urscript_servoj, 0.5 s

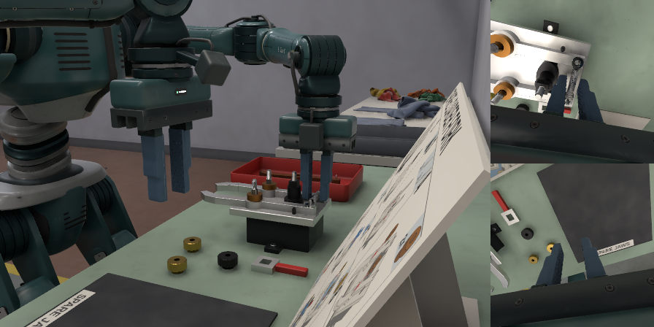R joints 95 57 -92 104 -86 91 -123, 453 -268 152, 0 0 -100, -15 -99 0, 27. L joints 87 1 -95 53 -89 84 -38, 556 -13 82, 0 -1 -100, 100 -1 0, 17. Torso joints 426. Base. Camera 727 -672 294, -40 89 -24, 91 40 -2
servoj([1.6599, 0.9878, -1.6131, 1.8204, -1.5091, 1.5892, -2.1544]) # right
rq_move(191) # right
servoj([1.5238, 0.0147, -1.6640, 0.9330, -1.5456, 1.4645, -0.6665]) # left
rq_move(215) # left
set_torso([0.426])
set_base([0.000, 0.000, 0.0000])

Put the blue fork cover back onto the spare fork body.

servoj([1.6604, 0.9867, -1.6131, 1.8208, -1.5090, 1.5899, -2.1528]) # right
servoj([1.6207, 0.1109, -1.6159, 1.0990, -1.5009, 1.5530, -0.7292]) # left
